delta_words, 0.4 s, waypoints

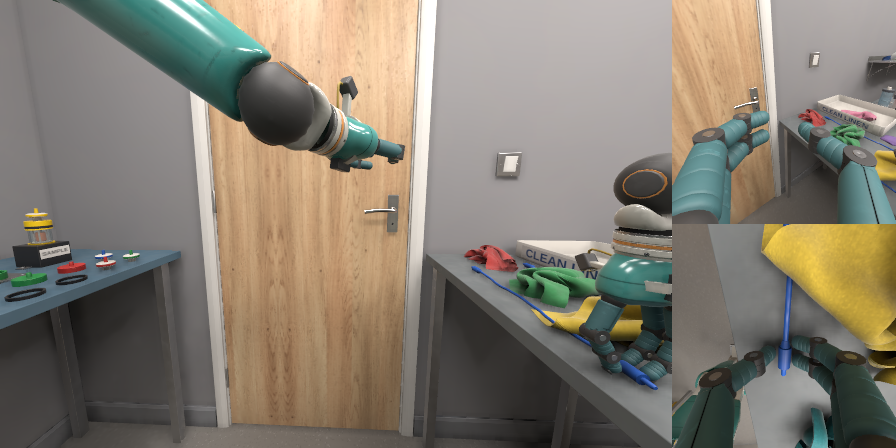R 389 225 277, 0 100 0, 100 0 -4, 17, tips 0 -18 145, 12 17 147, -12 16 147. L 78 -60 429, 58 10 81, 80 7 -59, 31, tips 0 25 145, 12 -24 147, -12 -24 147. Base. Camera 242, 0 14 99, 100 0 0

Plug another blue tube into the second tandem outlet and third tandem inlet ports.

R down 8 near 1 tipaway 0 close 17t500504500i500492500m500495500 L right 1 down 1 away 2 tipaway 0 close 1t500501500i500500500m500500500 B500500500
